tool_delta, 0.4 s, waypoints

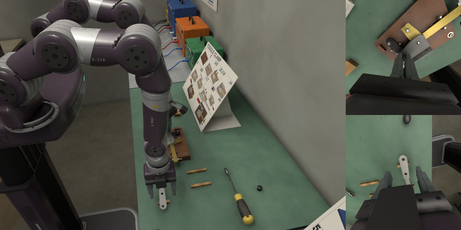R -73 699 520, 1 100 0, -99 1 -12, 63. L -65 694 835, 0 100 0, -64 0 -77, 9. Base. Camera 758, -3 59 80, 100 6 0

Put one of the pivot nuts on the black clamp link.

R499500499 L500500510500500501491 B499500500
